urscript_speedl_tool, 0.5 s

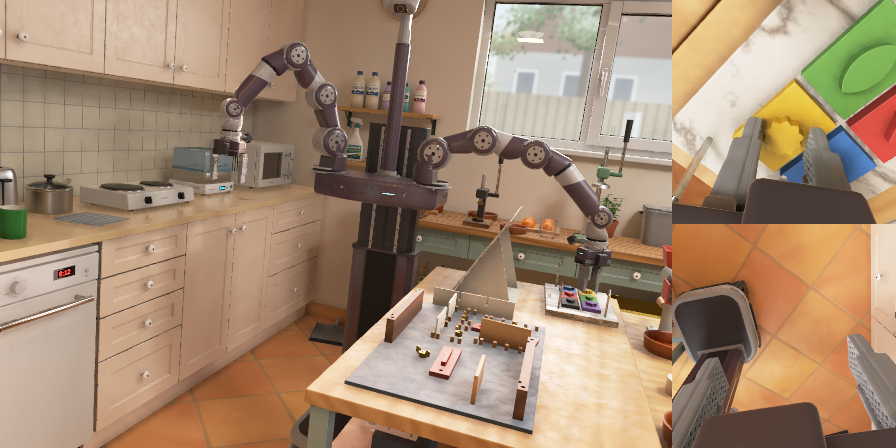R -337 223 1908, 0 100 0, -93 0 37, 94. L 835 435 1754, 0 100 1, -96 1 -29, 35. Base. Camera 486, 2 18 98, 100 -10 0

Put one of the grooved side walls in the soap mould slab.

speedl(in_tool([0.000, 0.000, 0.000, 0.00, 0.00, 0.00]), a=5) # right
rq_move(0) # right
speedl(in_tool([0.000, 0.001, -0.023, 0.00, 0.01, 0.00]), a=5) # left
rq_move(149) # left
set_base([0.000, 0.000, 0.000])
